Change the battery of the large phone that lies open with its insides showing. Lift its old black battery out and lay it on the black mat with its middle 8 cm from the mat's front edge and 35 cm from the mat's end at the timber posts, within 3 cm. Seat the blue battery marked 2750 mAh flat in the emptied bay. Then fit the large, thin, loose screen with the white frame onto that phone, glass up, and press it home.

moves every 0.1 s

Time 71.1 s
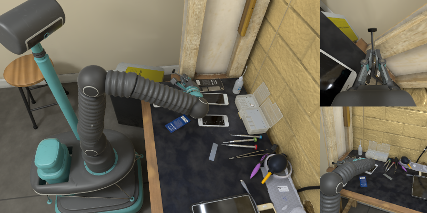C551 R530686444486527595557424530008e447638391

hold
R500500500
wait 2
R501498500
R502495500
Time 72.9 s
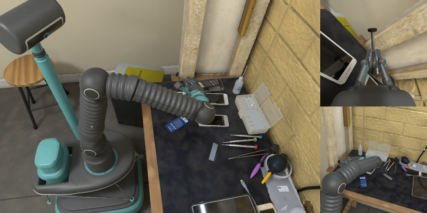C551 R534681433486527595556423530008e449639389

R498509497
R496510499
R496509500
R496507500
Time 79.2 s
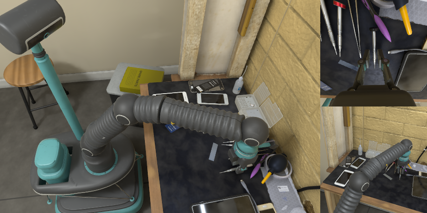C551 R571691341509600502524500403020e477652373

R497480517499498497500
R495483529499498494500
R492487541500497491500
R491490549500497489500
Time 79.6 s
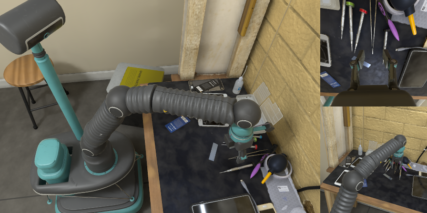C551 R569684352517599502527497404056e469646379

R491491551500497488500
R491492550501496488500
R491494549501496488500
R491495549502496488500
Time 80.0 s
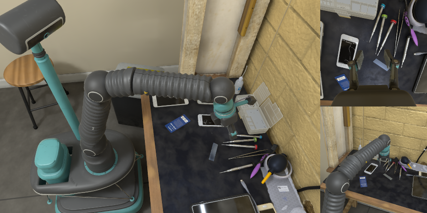C551 R565681374534594503531492405056e451639388

R491496551503495488500
R491497553503494487500
R490498552504495487500
R490499550504495488500
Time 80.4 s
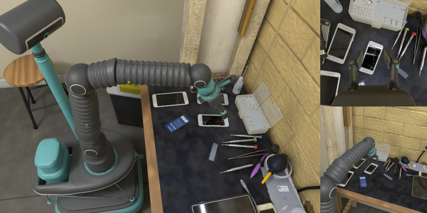C551 R561680396550586510536489407056e435636392

R491501549505495489500
R492502550505494490500
R491503552506494490500
R491504553506494490500
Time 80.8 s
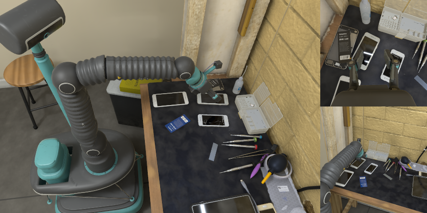C551 R557680418562576520541489410056e426636392

R491505551507494491500
R492507546507494492500
R493511535505495494500
R496514524503497496500
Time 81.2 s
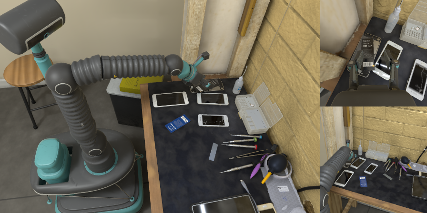C551 R554683436568567530547491412056e422636391

R499512512
R500509504501499499500
R500505500
hold
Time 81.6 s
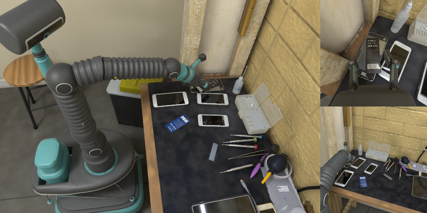C551 R553688441570564533548492413056e422636392

hold
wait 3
R500502500
R500505500
R500509500
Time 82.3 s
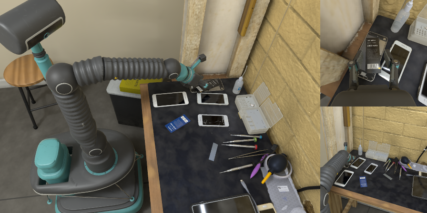C551 R553688441570564533548492413056e422636392

R499512500
R499511501
R500508501500501500460
R500506500500501500460
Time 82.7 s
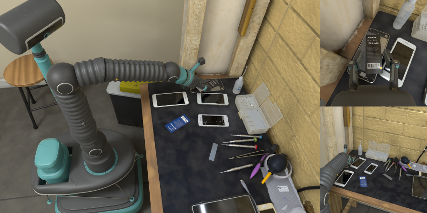C551 R553693441570564532548492413056e423636392

R500503500500500500460
hold
R501502499500500500460
R501502499500500500490
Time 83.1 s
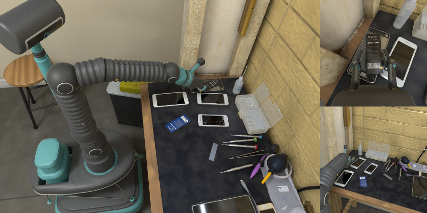C551 R553693441570564533548492413045e423636392

R501502500500500501490
R501502500499500501490
hold
R501502500500500500500
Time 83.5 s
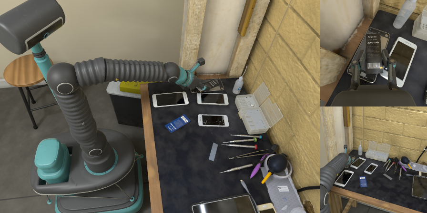C551 R553693441570564532548492413045e423636392

hold
hold
R501499500
R501494499
R500487499
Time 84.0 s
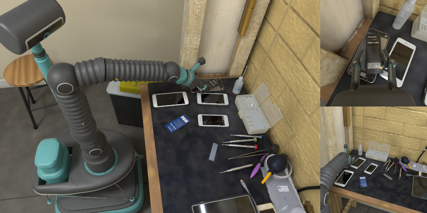C551 R553692441570564532548492413045e423636392

R498483497
R494484488499499501500
R489486477497499502500
R484490466496498503500
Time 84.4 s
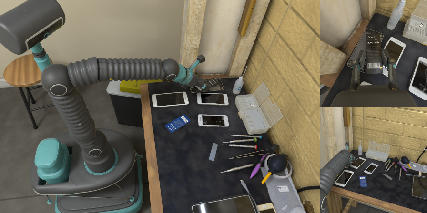C551 R550685434568566532549491414045e419636391

R480494459496497504500
R478496455496497504500
R478497454496497504500
R479499456498498504500
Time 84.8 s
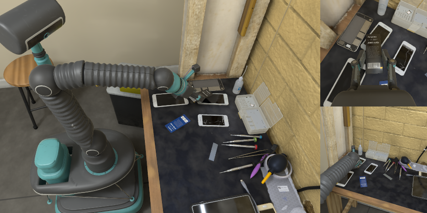C551 R541684415563571532554489417045e409637391

R479500458499498504500
R479500457499498503500
R479501455500498502500
R478503454501499501500
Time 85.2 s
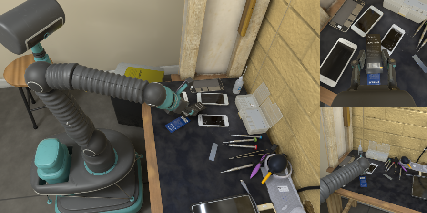C551 R531684396559573534557492418045e403638396

R479504454502499501500
R479504456503500501500
R480505457503500500500
R480506457504500498500
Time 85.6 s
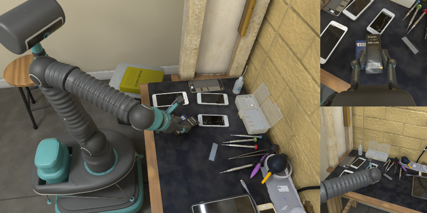C551 R522685378560571538558495418045e403638403

R480508456505501497500
R482510461505501497500
R486512469504501497500
R492515481503501498500
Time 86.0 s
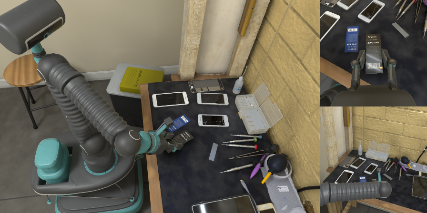C551 R515690363564565542556498417045e410637406

R497515492
R499513498
R500509499500500500513
R500506500
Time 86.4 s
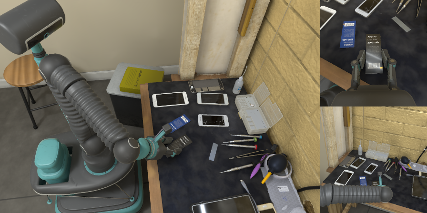C551 R515694362564564542556498417045e412637405

R500503500
hold
hold
hold
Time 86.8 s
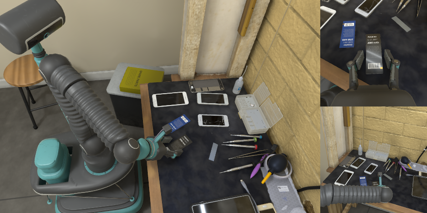C551 R515694362564564543556499417057e412637405

hold
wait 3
R500498500
R499492500
R500484500499499500500
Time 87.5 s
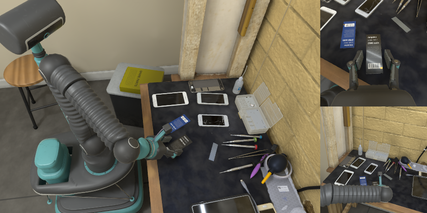C551 R515693362564564542556499417058e412637405

R500479500498498500503
R500479503493492499503
R500481506488485498503
R501485507484478497503
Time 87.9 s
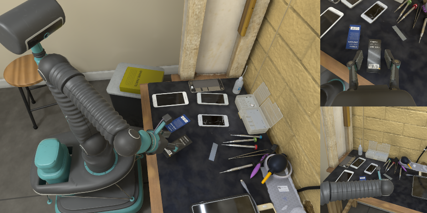C551 R515685362561567543563492423059e411637405

R501489508481474497500
R501492510479470497500
R501492511479468496500
R501492510480468496500
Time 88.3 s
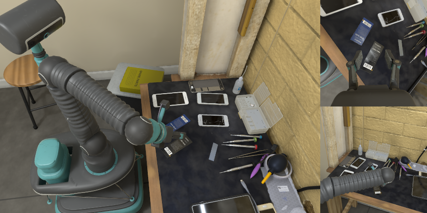C551 R515681366547577544586471459061e413637401

R501493509481469497500
R501494510482468498500
R501495510483466499500
R501496510484466499500
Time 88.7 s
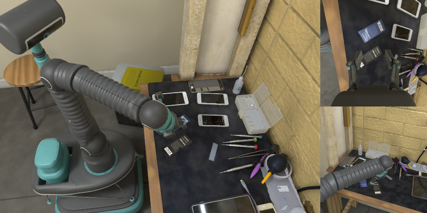C551 R515678371527588538591463520061e416636397

R501497509485467500500
R500499510486466501500
R500500510487464502500
R501501510487463503500
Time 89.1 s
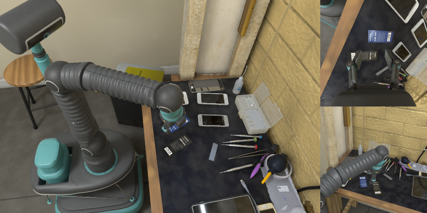C551 R516677375509596527567474569061e421636394

R501503510488463505500
R501504510490465506500
R501505509491466507500
R501507509491465509500
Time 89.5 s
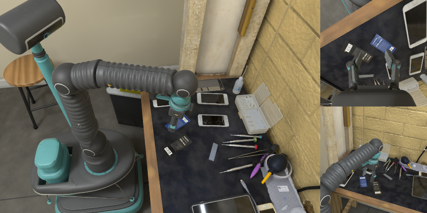C551 R516678379493599513529489595061e428636392

R501508510492464511500
R501508510493465512500
R500508509494467513500
R500511509494469514500
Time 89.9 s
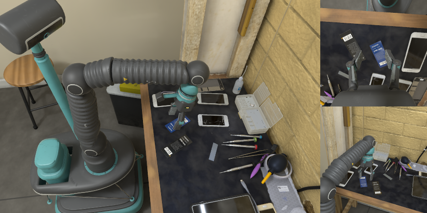C551 R516682384473596490472502596061e436636392

R501513509494472514500
R501515506496480511500
R500517503498488507500
R500515501
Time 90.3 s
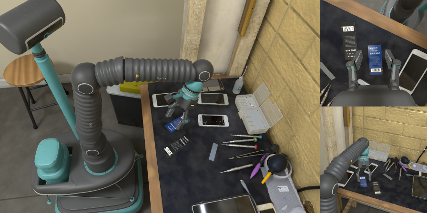C551 R517688386463589474443500582061e442637394

R500511500500499501500
R500506500
hold
hold
hold
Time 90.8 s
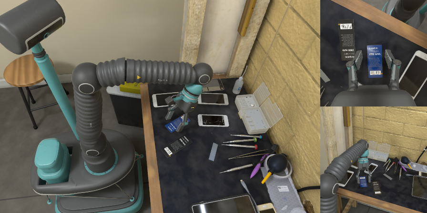C551 R517691386463589474442500582061e442637394

hold
hold
R500502500
R500504501
R500506501
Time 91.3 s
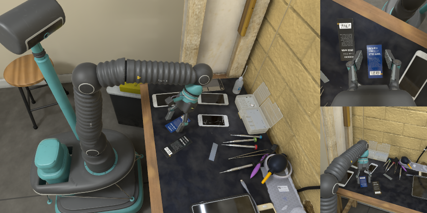C551 R517692387463589474443500582061e442637394

R499507501
R499506500
R500504500
hold
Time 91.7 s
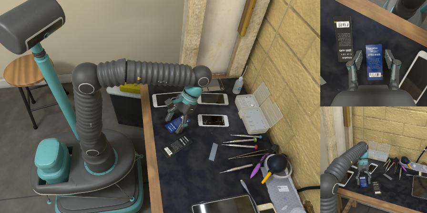C551 R516695387463589474443500582061e442637394

hold
R500500500500500500460
R500500500500500500460
R500500500500500500460
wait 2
R500501500500500500460
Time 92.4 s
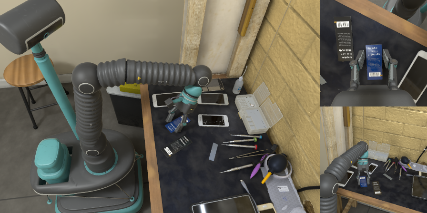C551 R517694387463589474443500582045e442637394

R500502499500500500460
R500502499500500500490
R500502499500500500490
R500502499500500500490
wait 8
R500499500
R500494500
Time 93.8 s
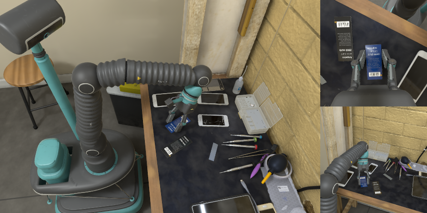C551 R517694387463589474443500582045e442637394

R500487500500499500500
R501482501501498499500
R504483505502493498500
R507487509504487497500
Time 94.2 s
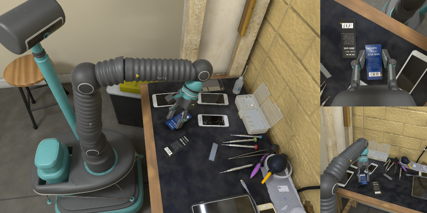C551 R517688388465590474439499579045e441637394

R511491512506481497500
R513493514507478496500
R513495516507476495500
R513495516507476495500
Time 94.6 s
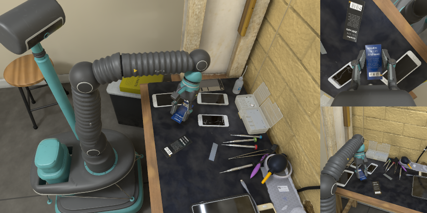C551 R522685394479594473417497556045e439637395

R514495517506476496500
R515495517506475496500
R514496517505475495500
R514496516504475495500
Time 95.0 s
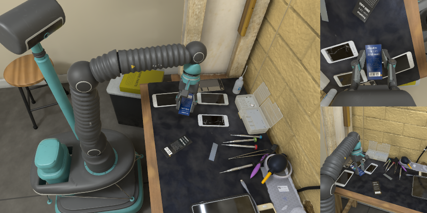C551 R529683401494597476402499522045e438637395

R514496517503475496500
R514496517503475496500
R514497517503475496500
R515498517502475496500
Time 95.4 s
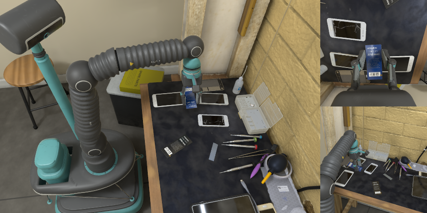C551 R535681408508598481401505485045e437636396

R515499518500475496500
R515499518500475496500
R514499518500475496500
R515499517499475496500
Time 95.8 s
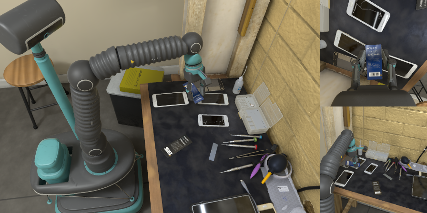C551 R541681416519597486414510450045e438637396

R515500518498475496500
R515501519498475496500
R515501519498475496500
R515502518497475495500
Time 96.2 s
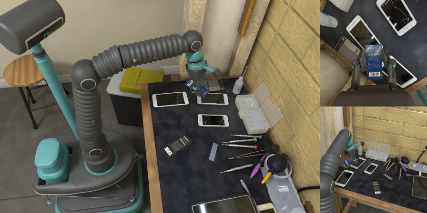C551 R548681424529595492439512421045e440637398

R515502518496475495500
R514503518496475495500
R515503518495475495500
R515504519495476495500
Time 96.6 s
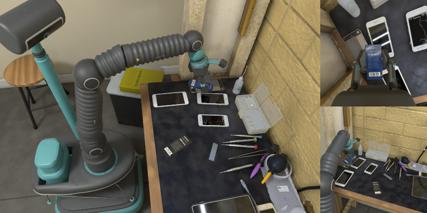C551 R553682431537593497469509405045e442637399

R515504519495476495500
R514504519494477494500
R512506518495482495500
R509509516497488497500
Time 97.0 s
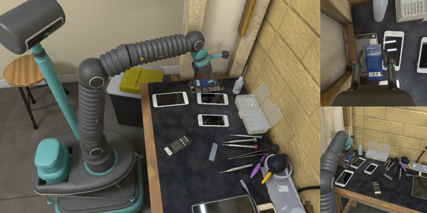C551 R560684440544590503506501400045e446638401

R506512514499494498500
R504512513500498499500
R503510510
R502506506
